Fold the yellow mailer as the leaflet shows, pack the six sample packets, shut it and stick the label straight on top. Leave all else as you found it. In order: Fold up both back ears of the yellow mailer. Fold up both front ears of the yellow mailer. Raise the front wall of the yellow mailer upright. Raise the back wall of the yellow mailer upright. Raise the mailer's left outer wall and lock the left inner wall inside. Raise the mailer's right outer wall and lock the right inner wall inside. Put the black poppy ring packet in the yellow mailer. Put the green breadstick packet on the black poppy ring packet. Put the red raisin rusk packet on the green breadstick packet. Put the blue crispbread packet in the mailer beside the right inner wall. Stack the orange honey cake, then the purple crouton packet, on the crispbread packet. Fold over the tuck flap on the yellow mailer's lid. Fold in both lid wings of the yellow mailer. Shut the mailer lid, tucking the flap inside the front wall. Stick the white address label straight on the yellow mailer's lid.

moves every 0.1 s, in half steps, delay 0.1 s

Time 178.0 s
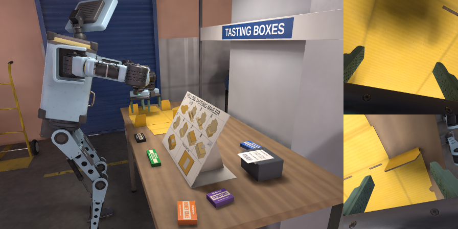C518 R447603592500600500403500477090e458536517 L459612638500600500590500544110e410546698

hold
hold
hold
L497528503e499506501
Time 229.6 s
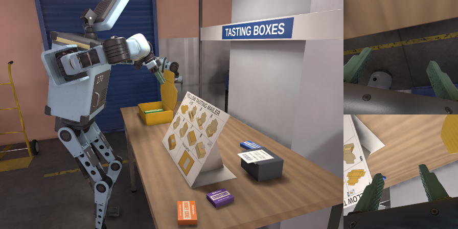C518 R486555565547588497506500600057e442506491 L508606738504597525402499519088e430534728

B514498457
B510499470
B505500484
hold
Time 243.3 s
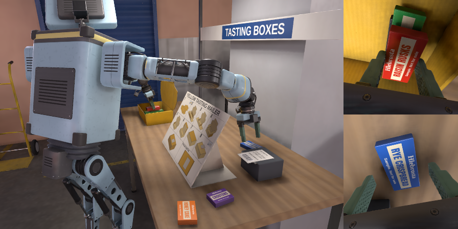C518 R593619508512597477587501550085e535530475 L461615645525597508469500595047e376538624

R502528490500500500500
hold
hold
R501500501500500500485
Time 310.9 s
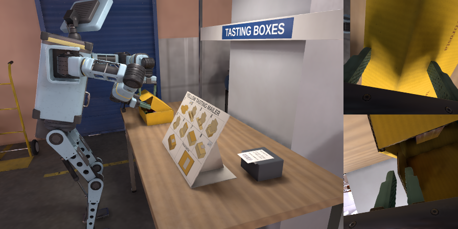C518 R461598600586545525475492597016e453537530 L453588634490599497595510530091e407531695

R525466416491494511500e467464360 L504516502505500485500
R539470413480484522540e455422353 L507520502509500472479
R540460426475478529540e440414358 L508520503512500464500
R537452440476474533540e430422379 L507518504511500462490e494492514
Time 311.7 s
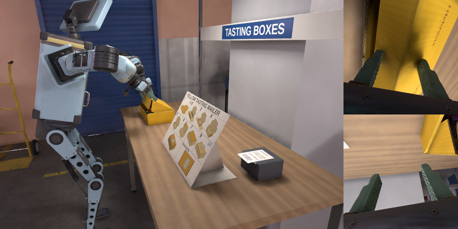C518 R471577574557577529451504587072e435513485 L456594635531594510590467529057e405530699

R492428524482472531531 L496518501505500485500
R481422532484468532500e510452531 L493528498508500482500
R481444526489476524500 L493532498508500482500
R488480511 L492532497503500486500
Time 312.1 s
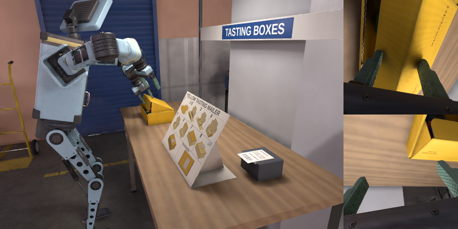C518 R469561580533589530433501574110e434501488 L454598635544589514584454527057e405532699

R497500500 L493524498502500493500
hold
L501502501
hold
hold
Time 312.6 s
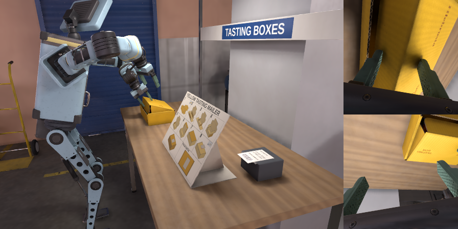C518 R468560580531591529432500573110e435500489 L453601634548586515582449527057e405535698

hold
L499502501497500514513
L496502501492500527523
L497498500489500532500
L496498498489502535500
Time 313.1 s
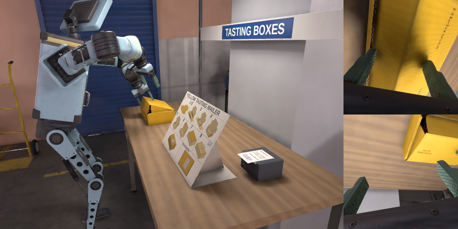C518 R468560580531591529432500573110e435500489 L453602635537592512588461528080e405534699

L492504497489502535500
L490514495488500534500
L489528494488500534500
L490534495489500532500e506518486
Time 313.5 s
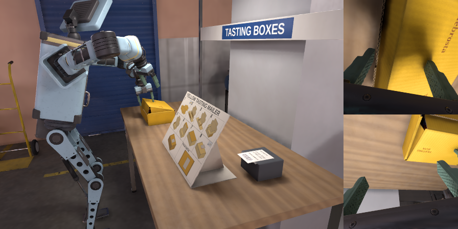C518 R468560580531591529432500573110e435500489 L451603634513599503595487530080e405535698

L492530497494500522500
L493520498
L496514498
L497516500
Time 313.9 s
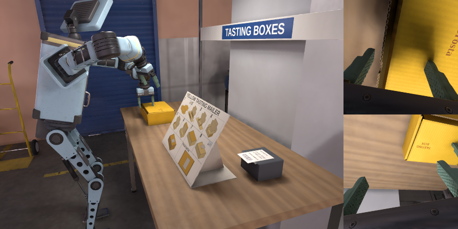C518 R468560580531591529432500573110e435501489 L450608634500600500595500530080e406538696

L497512500500500500500
L497498500
L497462500
L500418500
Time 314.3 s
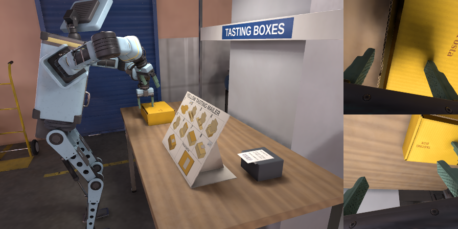C518 R468560580531591529432500573110e435501489 L449608633500600500595500530080e405539696

L500394500
L499394499e503440506
L499394499
L500392500
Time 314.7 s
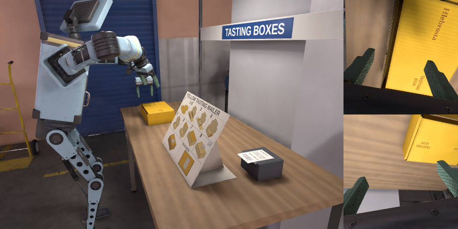C518 R468560580531591529432500573110e435500489 L449586633500600500595500530080e406528698

L500396500
L500394500
L499396499e499442493
L499394499e497438491
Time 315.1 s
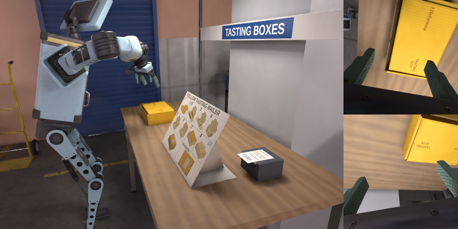C518 R468560580531591529432500573110e435500489 L450566634500600500595500530080e406517698

L500392500e498440486
L500402500e496450487
L499438499
hold
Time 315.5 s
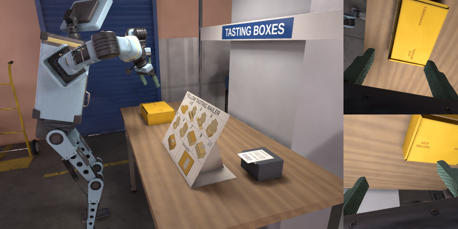C518 R468560580531591529432500573110e435500489 L450541634500600500595500530080e405504695

hold
L501500501
hold
B500499499
B501497499
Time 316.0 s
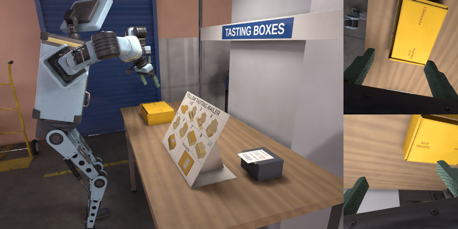C518 R468560580531591529432500573110e435500489 L449540634500600500595500530080e405503695

B502494498
B503492497
B504489496
B504487495
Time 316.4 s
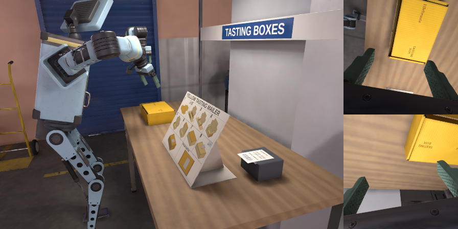C518 R469560578531591529432500573110e436500487 L451540631500600500596500529080e407503693

B505485494
B505483493
B506481492
B507479492
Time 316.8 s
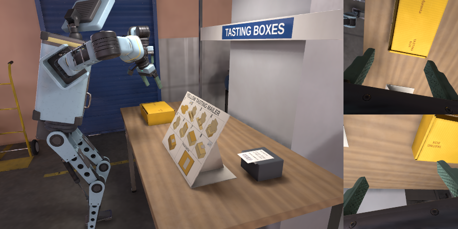C518 R473560570531591528433500575110e438500480 L455540624500600500596500528080e413503686

B508476491
B508474490
B509472489
B509471489
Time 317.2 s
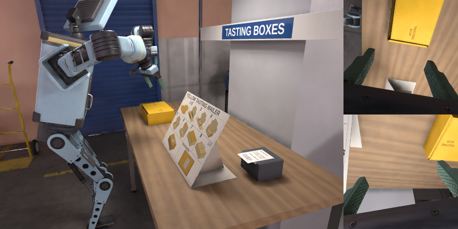C518 R478560558532591527435500576110e441500468 L462540612500600500597500525080e421503676

B509470488
B510468488
B511467487
B511465486
